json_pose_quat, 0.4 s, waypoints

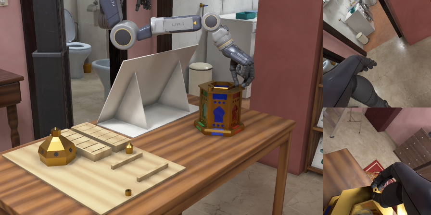R 598 -274 176, 0 0 -100, 93 -36 0, 6, tips 12 36 124, 23 55 126, 6 58 126, -10 41 57, -22 42 52. L 243 549 355, 0 0 -100, -50 -86 0, 96, tips 15 12 123, 21 -106 124, 4 -106 125, -13 -107 122, -28 -104 102. Base. Camera 283 -1621 553, 3 94 -33, 100 -3 1
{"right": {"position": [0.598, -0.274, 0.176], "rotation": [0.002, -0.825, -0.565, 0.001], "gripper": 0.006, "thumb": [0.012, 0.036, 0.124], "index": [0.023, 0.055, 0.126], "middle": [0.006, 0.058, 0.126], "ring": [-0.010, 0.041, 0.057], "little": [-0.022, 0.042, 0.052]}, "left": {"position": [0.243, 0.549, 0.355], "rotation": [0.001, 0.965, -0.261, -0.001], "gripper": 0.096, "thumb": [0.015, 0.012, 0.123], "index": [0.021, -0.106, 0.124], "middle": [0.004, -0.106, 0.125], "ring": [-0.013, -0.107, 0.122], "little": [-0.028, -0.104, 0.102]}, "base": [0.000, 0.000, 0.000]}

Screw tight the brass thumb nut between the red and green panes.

{"right": {"position": [0.601, -0.273, 0.176], "rotation": [0.001, -0.984, -0.180, 0.000], "gripper": 0.000, "thumb": [0.019, 0.054, 0.118], "index": [0.022, 0.047, 0.123], "middle": [0.006, 0.048, 0.121], "ring": [-0.011, 0.042, 0.056], "little": [-0.021, 0.042, 0.052]}, "left": {"position": [0.244, 0.549, 0.354], "rotation": [-0.004, 0.964, -0.265, -0.003]}}
